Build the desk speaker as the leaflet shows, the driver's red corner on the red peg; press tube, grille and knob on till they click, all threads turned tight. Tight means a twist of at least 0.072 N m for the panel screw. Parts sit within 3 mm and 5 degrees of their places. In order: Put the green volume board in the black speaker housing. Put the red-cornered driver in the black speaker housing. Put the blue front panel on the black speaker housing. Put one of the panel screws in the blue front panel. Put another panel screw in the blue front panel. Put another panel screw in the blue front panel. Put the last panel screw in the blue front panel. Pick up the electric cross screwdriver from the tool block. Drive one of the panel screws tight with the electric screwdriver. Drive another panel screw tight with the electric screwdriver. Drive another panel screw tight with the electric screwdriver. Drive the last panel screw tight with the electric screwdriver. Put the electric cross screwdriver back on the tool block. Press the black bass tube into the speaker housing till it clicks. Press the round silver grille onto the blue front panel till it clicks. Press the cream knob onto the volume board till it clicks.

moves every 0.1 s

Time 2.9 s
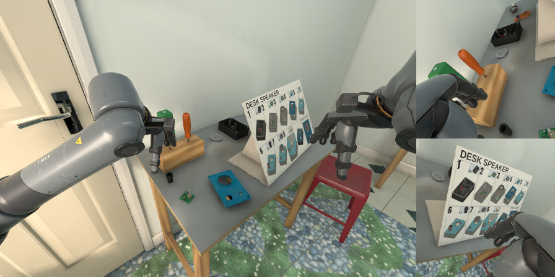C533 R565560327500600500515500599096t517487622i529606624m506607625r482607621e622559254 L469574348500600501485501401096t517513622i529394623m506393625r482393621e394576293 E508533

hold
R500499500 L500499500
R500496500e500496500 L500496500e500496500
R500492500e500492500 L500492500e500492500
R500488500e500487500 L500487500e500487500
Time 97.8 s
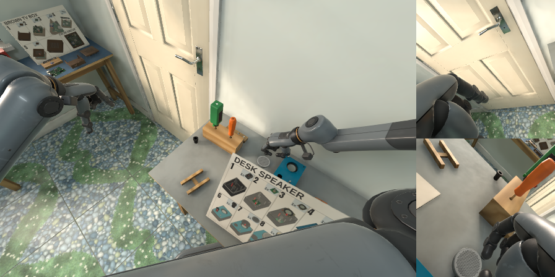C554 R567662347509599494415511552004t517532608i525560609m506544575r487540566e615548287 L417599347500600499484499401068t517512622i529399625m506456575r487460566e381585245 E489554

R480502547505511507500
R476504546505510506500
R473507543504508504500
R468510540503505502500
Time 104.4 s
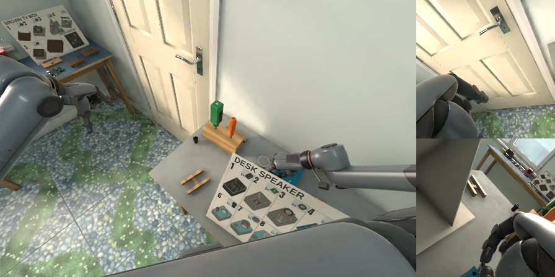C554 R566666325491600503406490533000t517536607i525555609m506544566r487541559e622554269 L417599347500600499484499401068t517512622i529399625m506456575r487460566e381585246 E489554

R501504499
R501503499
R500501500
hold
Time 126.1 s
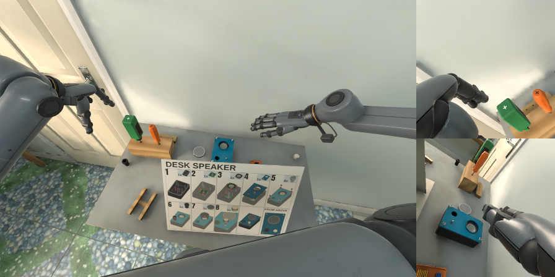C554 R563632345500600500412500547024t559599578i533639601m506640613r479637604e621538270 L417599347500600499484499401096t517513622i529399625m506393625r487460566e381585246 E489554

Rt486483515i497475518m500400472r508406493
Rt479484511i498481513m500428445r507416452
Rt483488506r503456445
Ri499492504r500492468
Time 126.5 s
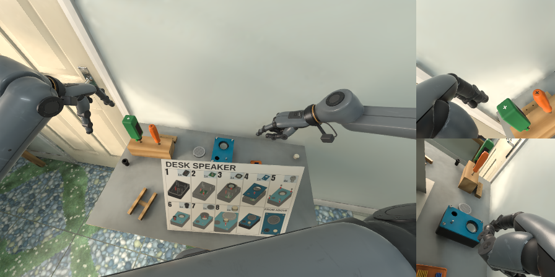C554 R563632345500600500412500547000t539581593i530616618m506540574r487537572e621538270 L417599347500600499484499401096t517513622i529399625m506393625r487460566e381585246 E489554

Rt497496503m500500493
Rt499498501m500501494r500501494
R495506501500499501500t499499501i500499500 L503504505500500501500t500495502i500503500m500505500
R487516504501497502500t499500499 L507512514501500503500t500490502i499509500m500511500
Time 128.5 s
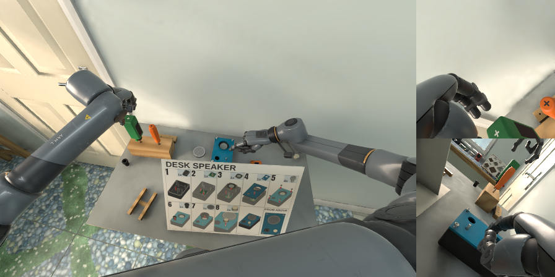C554 R540666353475597505405474518000t535578594i530610621m506540564r487537560e608583282 L426617365480598503486500401060t517492624i527415625m506415624r487460567e391590262 E489554

R500512500
R500511500
R500509500
R500505500
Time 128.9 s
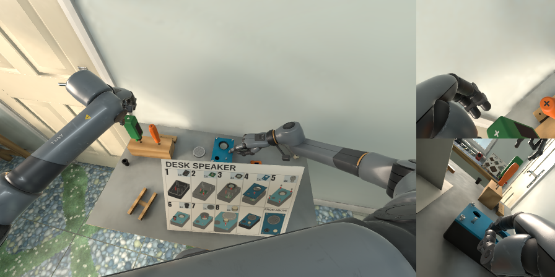C554 R540671353475597505405474517000t535578594i530610621m506540564r487537560e606586283 L426617365479598503486500401060t517492624i527415625m506415624r487460567e391590262 E489554

hold
hold
hold
R501501500
R501504500
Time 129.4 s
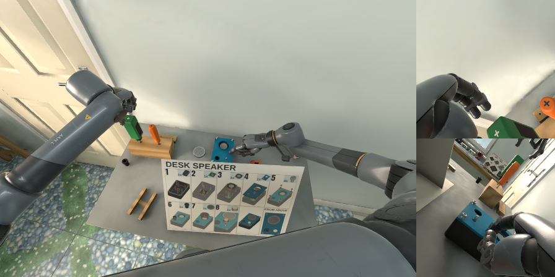C554 R540672353475597505405474518000t535578594i530610620m506540564r487537560e606586283 L426617365479598503486500401060t517492624i527415625m506415624r487460567e391590262 E489554

R502506500
R502507499
R502507499
R502507499
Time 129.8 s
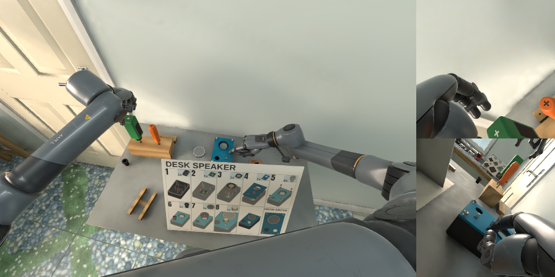C554 R540673353473596505405473518000t535578594i530614619m506540564r487537560e605588283 L426617365479598503486500401060t517492624i527415625m506415624r487460567e391590262 E489554

R501507499
R501507499
R501507499
hold
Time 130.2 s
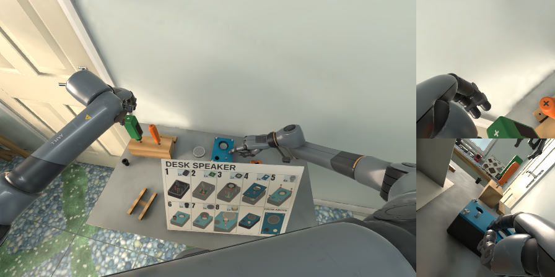C554 R541674353472596505406472517000t535578594i530616618m506540564r487537560e604588283 L426617365479598503486500401060t517492624i527415625m506415624r487460567e391590262 E489554

Ri499491504
Ri499490505
Ri499489505
R501507499i499490504 L499503503
R501509499 L497508506
Ri499490504 L497514506
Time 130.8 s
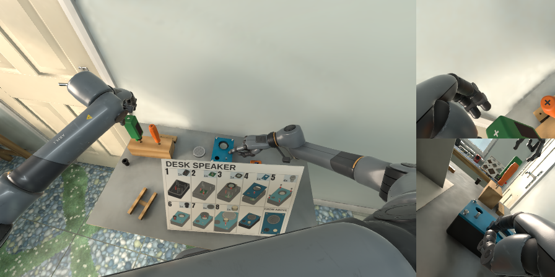C554 R541674354472596505406471517000t535578594i530615619m506540564r487537560e604589283 L425619367479598503486500401060t517492624i527415625m506415624r487460567e391590263 E489554

R502509499i499488504 L498520504
L500522502
R501509499i499486505 L500521501
R502510499i498485505 L500518501
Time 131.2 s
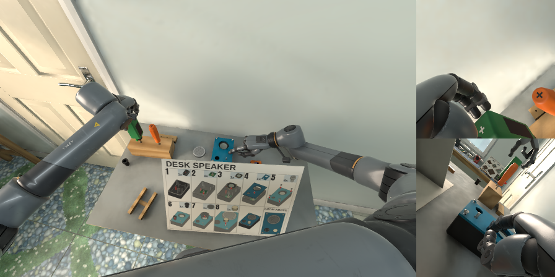C554 R541674354471596505406471517000t535578594i530615619m506540564r487537560e604589283 L425628367480598503486500401060t517492624i527415625m506415624r487460567e393593262 E489554

L500517501
Ri498484505 L500512501
Ri498483506
hold
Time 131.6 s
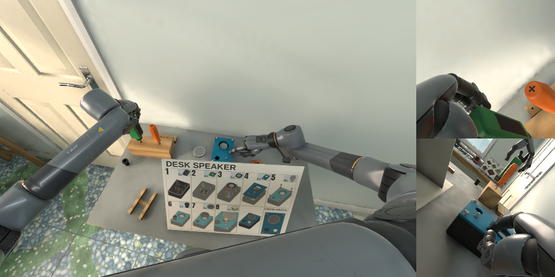C554 R541674354471595505406470517000t535578594i530614619m506540564r487537560e604589283 L425632367480598503486500401060t517492624i527415625m506415624r487460567e394594261 E489554

Ri498483506
Ri498481506
hold
Ri498480506 L500501503
Ri498480506 L500501504
Ri498479506
L501501502
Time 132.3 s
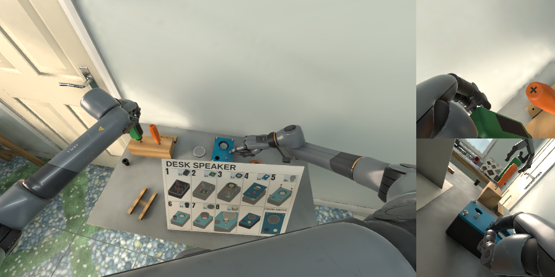C554 R540674354470595505406470517000t535578594i530613620m506540564r487537560e604589283 L425632368480598503486500401060t517492624i527415625m506415624r487460567e394594261 E489554

Ri498478506
hold
Ri498478506 Lt500498500i500502500m500503500
R503511498i498477505 Lt500496500i500505500m500505500
Lm500505500
R504511499 Lt500497500i500505500m500505500
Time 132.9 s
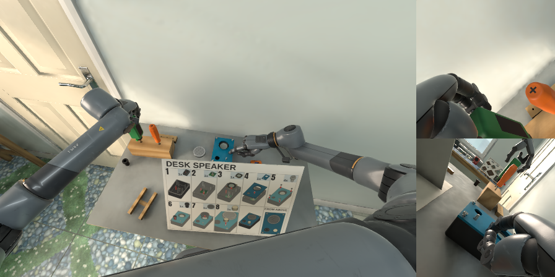C554 R540673354470595505406470517000t535578594i530610620m506540564r487537560e604589283 L425632368480598503486500401053t517489624i527419625m506419625r487460567e394594261 E489554

R504511499i498478505 Lt500497500i500505500m500505500
Lt500497500i500505500m500505500
L501501502t500496500i500505500m500505500
R505510499 Lt500496500i499505500m500505500
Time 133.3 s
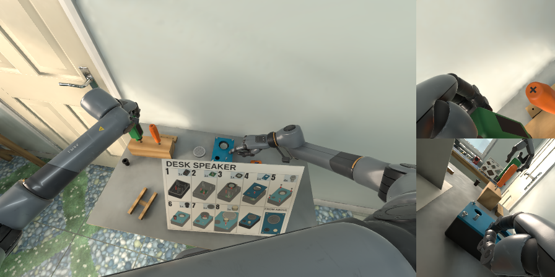C554 R540673354470595505406470517000t535578594i530610620m506540564r487537560e604589283 L425632368480598503486500401043t517485624i526425625m506426625r487460567e394594261 E489554

Lt500496500i499505500m500505500
Lt500499500i499506500m500501500
Lt500493499i500503499m500503499
Lt501477495i499510498m500510497r500500498
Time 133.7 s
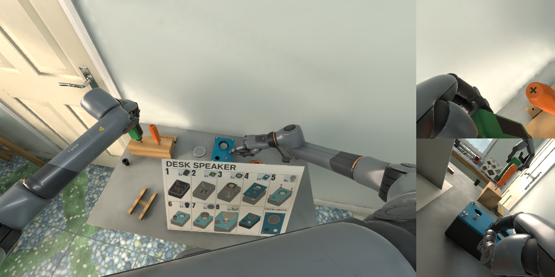C554 R540673354471595505406470517000t535578594i530610620m506540564r487537560e604589283 L425632368480598503486500401038t517483624i526429625m506429625r487460567e394594261 E489554

Ri498478506 Lt503463489i499516495m500516494r500500497
Lt504460486i498519494m500519492r500500497
Ri498479505 Lt505460486i498522493m500521492r500500497
Ri498479505 Lr500500497
